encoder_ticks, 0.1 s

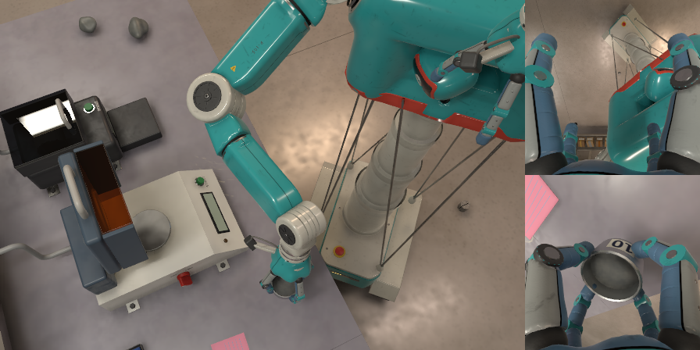R joints 51 39 -61 93 -132 77 105, 516 -188 87, 31 1 -95, -68 70 -21, 54, tips 0 -33 123, 33 0 123, 0 34 123, -34 0 123. L joints 147 36 -92 83 -31 94 -16, 291 -3 587, 0 0 -100, 0 -100 0, 126, tips 0 73 123, 73 0 123, 0 -73 123, -73 0 123. Torso joints 637. Camera 730 -165 1109, -39 -14 -91, -34 94 0
2628,2493,1353,3104,545,2924,3240,54,0,-33,123,33,0,123,0,34,123,-34,0,123,3723,2461,997,2991,1694,3116,1867,126,0,73,123,73,0,123,0,-73,123,-73,0,123,637

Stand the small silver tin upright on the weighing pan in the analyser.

2641,2547,1393,3179,574,3003,3327,39,0,-28,122,26,0,121,0,26,121,-26,0,121,3723,2460,997,2991,1694,3115,1868,126,0,73,123,73,0,123,0,-73,123,-73,0,123,637
